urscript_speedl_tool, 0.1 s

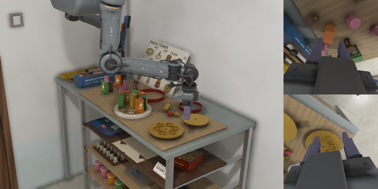R 221 777 1647, 0 100 0, -23 0 -97, 57. L -149 798 2373, 0 100 0, -1 0 -100, 40. Base. Camera 935, 0 38 92, 100 -1 0

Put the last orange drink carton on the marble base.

speedl(in_tool([0.000, 0.000, 0.000, 0.00, 0.00, 0.00]), a=5) # right
rq_move(101) # right
speedl(in_tool([-0.007, -0.019, 0.005, 0.00, 0.00, 0.04]), a=5) # left
rq_move(146) # left
set_base([0.000, 0.000, 0.00])
